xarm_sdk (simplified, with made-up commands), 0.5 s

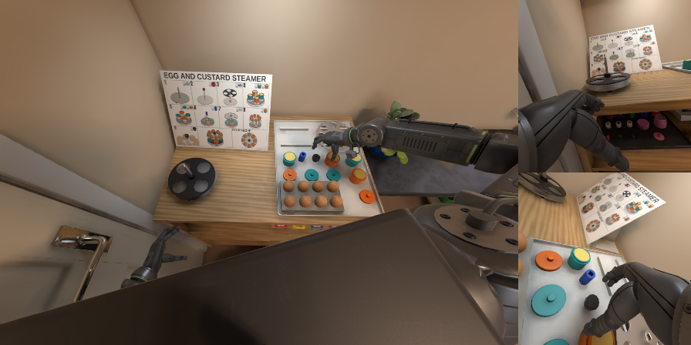R 441 -364 88, -2 4 -100, 88 48 0, 70, tips 12 -2 105, 20 81 105, 5 81 105, -8 33 56, -18 33 50. L 265 216 9, 27 -57 -78, -96 -9 -27, 81, tips 13 10 103, 18 -89 104, 3 -90 105, -11 -90 102, -24 -88 86. Base. Head -15 60. Camera 115 -18 632, 48 -13 -87, -26 -97 0
right.set_servo_cartesian([440.6, -363.7, 88.3, 179.8, -2.3, 118.7])
right.set_gripper_position(740)
right.move_thumb(12.1, -2.2, 104.5)
right.move_index(20.0, 80.6, 105.1)
right.move_middle(5.5, 80.5, 105.3)
right.move_ring(-8.4, 33.4, 55.9)
right.move_little(-17.7, 32.6, 49.9)
left.set_servo_cartesian([264.7, 216.2, 8.7, -161.1, -34.9, -95.8])
left.set_gripper_position(850)
left.move_thumb(12.6, 10.4, 103.3)
left.move_index(17.7, -89.0, 104.3)
left.move_middle(3.3, -89.5, 105.2)
left.move_ring(-10.5, -90.1, 102.1)
left.move_little(-23.7, -87.9, 85.7)
base.move(0.0, 0.0, 0.0)
head.move(-14.9, 60.0)

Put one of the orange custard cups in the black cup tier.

right.set_servo_cartesian([434.2, -422.8, 78.5, 179.8, -0.1, 119.2])
right.move_thumb(12.2, -2.1, 104.5)
right.move_index(19.9, 80.8, 105.1)
right.move_middle(5.5, 80.7, 105.3)
right.move_ring(-8.4, 33.5, 55.9)
right.move_little(-17.5, 32.5, 49.9)
left.set_servo_cartesian([264.7, 216.2, 8.6, -161.1, -35.0, -95.7])
base.move(-0.2, 0.1, 0.0)
